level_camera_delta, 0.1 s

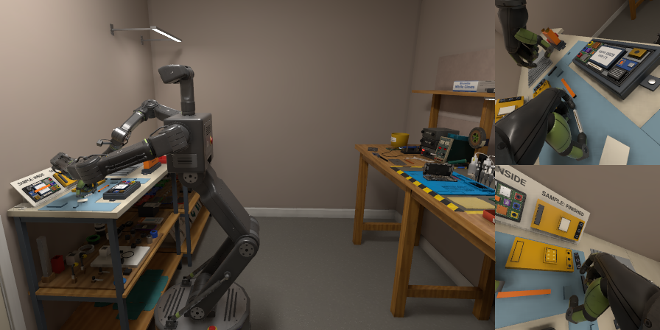R -738 439 1583, 0 100 0, -84 0 55, 29, tips 16 16 107, 16 77 108, 6 43 74, -10 40 66, -21 39 60. L -771 517 1401, 0 100 0, -27 0 -96, 34, tips 15 -13 110, 15 -81 111, 6 -44 74, -10 -40 66, -22 -39 59. Base. Camera 518, 0 25 97, 100 1 0

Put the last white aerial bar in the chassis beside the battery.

R500500500500500500501i500500500m500500499r500500500l500500500 L500500500500500500496t501495496i501505496m500500500r500500500l500500500
